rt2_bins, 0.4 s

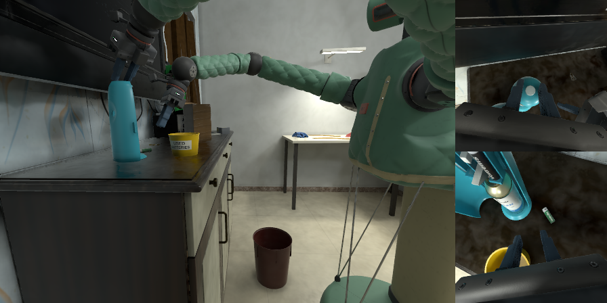R 895 96 1055, 36 27 -89, 58 -82 -1, 35. L 964 191 1191, 63 -28 -72, -41 -91 0, 28. Base. Camera 598 786 1077, 9 -98 -17, -100 -9 -2

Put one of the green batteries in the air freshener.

0 166 114 99 115 145 125 175 128 128 128 128 128 128 189 128 128 128
